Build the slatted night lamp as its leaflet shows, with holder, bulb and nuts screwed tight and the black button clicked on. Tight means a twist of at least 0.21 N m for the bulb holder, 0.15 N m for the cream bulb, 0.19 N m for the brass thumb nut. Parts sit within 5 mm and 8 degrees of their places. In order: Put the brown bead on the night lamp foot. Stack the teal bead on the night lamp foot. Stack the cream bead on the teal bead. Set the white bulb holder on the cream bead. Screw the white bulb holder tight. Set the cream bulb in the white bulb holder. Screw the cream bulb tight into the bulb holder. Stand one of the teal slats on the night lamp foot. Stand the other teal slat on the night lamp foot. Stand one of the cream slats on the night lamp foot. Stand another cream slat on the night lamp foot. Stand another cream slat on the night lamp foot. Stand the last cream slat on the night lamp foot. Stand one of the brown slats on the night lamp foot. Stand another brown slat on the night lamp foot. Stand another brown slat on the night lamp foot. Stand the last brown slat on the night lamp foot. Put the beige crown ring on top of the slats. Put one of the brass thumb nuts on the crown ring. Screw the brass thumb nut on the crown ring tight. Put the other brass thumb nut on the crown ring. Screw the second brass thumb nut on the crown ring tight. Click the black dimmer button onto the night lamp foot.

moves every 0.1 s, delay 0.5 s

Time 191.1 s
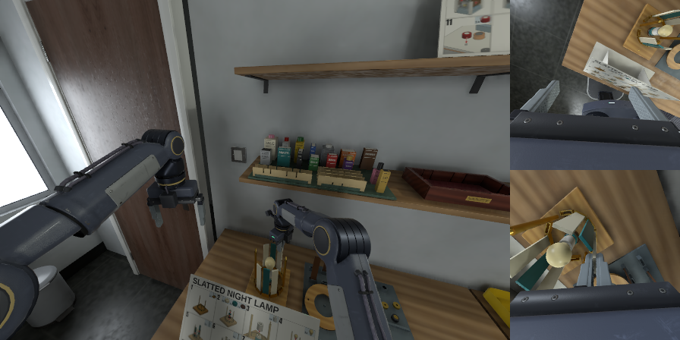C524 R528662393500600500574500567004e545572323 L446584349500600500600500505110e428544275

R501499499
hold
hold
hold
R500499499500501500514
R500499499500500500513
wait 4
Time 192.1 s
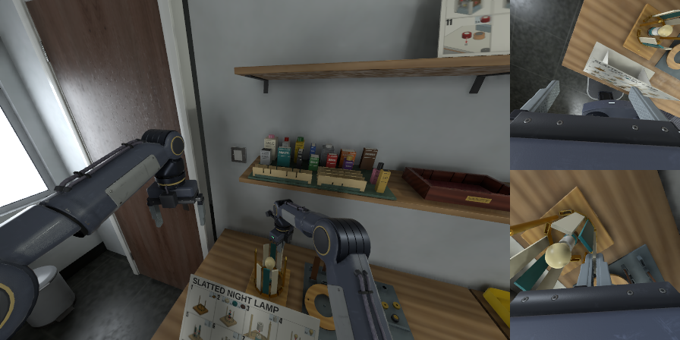C524 R528662393500600500574500567004e546572323 L446584349500600500600500505110e428544275

R501493498
R501482498
R504478495500497500500
R511485488500494500500
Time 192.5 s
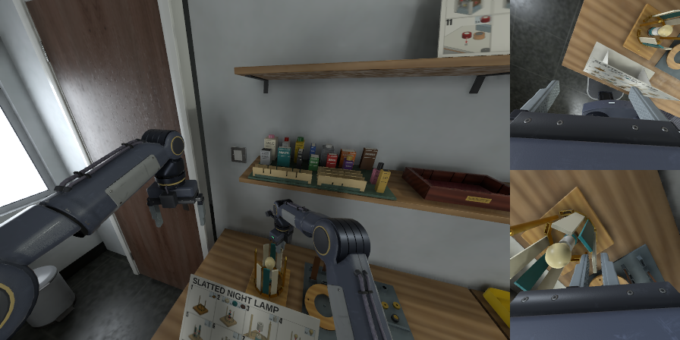C524 R528662393500600500574500567017e546572323 L446584349500600500600500505110e428544275

R524495485500490500507
R538503487500486500500
R545507493500484500500
R546510499500482500500
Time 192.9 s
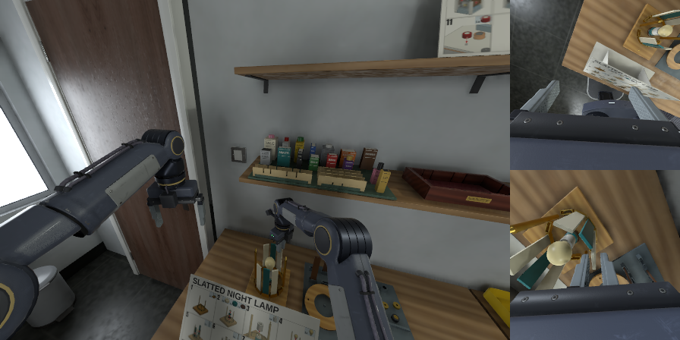C524 R528657393500600500574500568017e546569321 L446584349500600500600500505110e428544275

R542507501500482500500
R536500496500483500500
R534494491500486499500
R534491488501490499500
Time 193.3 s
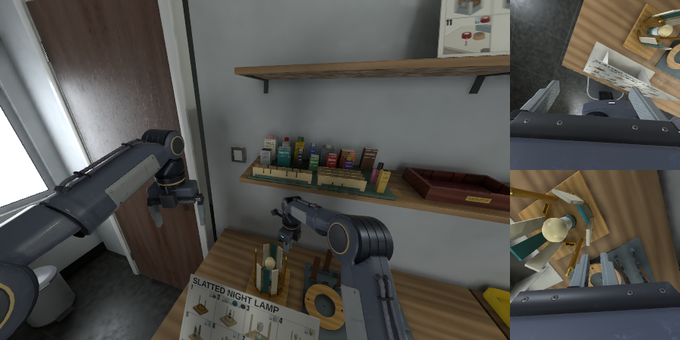C524 R540656388500600500561500579024e556565317 L446584349500600500600500505110e428544275

R529496490500494500500
R520503493500496500500
R510507496
R503504498500499500500
